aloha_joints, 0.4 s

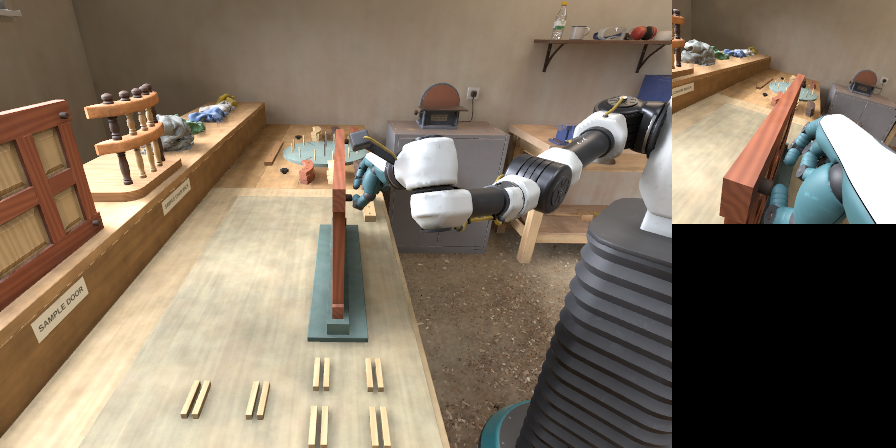R joints 73 6 30 -64 -109 116, 588 -452 319, 10 -56 -82, -67 -65 36, 11, tips 18 28 107, 17 66 108, 6 43 74, -9 40 66, -21 39 59. Torso joints 403. Base. Camera 1081 29 598, -61 -66 -44, -74 68 1
[1.266, 0.097, 0.515, -1.122, -1.903, 2.019, 0.12, 0.018, 0.028, 0.107, 0.017, 0.066, 0.108, 0.006, 0.043, 0.074, -0.009, 0.040, 0.066, -0.021, 0.039, 0.059, 0.403, 0.000, 0.000, 0.000]

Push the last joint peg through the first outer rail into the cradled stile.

[1.280, 0.101, 0.484, -1.117, -1.893, 2.033, 0.12, 0.018, 0.028, 0.107, 0.017, 0.066, 0.108, 0.006, 0.044, 0.073, -0.009, 0.040, 0.065, -0.021, 0.039, 0.059, 0.403, 0.000, 0.000, 0.001]
